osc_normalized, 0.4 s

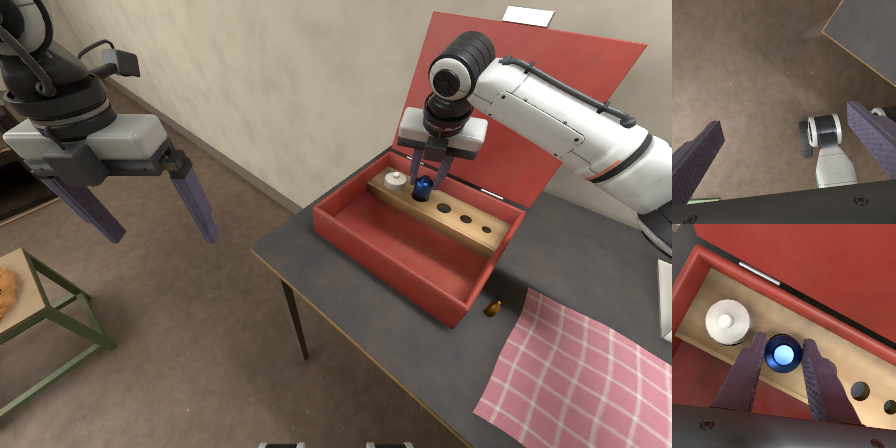R 603 -192 81, 31 -13 -94, -38 -93 0, 37. L 400 251 148, 0 0 -100, 0 -100 0, 128. Head 0 48. Camera 149 0 443, 67 0 -74, 0 -100 0

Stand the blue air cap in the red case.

[0.005, -0.003, -0.027, -0.006, -0.005, -0.003, 0.45, 0.000, 0.000, 0.000, 0.000, 0.000, 0.000, -1.00, 0.000, 0.000]
